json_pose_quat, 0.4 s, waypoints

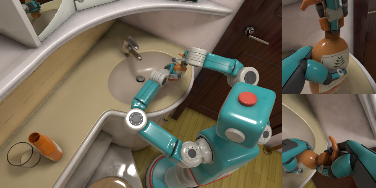R 420 11 1017, 5 -4 -100, 88 -47 7, 25, tips 10 11 82, 14 45 83, 2 46 83, -9 40 80, -18 40 72. L 426 19 941, -9 -72 -69, -92 34 -22, 36, tips 20 -8 81, 13 -54 83, 2 -53 83, -9 -52 80, -18 -50 73. Camera 6 412 1630, 44 -24 -87, -31 -94 10
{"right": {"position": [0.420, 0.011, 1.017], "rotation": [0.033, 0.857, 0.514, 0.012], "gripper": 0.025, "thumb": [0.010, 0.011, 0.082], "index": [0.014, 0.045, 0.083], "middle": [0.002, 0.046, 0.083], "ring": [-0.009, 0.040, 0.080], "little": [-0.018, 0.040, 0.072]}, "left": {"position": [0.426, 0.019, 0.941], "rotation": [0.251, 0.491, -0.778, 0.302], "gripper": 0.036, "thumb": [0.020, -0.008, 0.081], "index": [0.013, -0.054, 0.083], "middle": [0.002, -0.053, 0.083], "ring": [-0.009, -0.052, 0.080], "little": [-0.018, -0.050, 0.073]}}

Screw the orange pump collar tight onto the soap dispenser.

{"right": {"position": [0.398, 0.020, 1.016], "rotation": [-0.050, 0.734, 0.671, 0.093], "gripper": 0.009, "thumb": [0.013, 0.041, 0.071], "index": [0.013, 0.030, 0.078], "middle": [0.003, 0.036, 0.079], "ring": [-0.008, 0.037, 0.079]}, "left": {"position": [0.403, 0.032, 0.940], "rotation": [0.320, 0.382, -0.825, 0.265], "gripper": 0.022, "thumb": [0.019, -0.058, 0.044], "index": [0.013, -0.021, 0.070], "middle": [0.003, -0.035, 0.077], "ring": [-0.008, -0.045, 0.079]}}
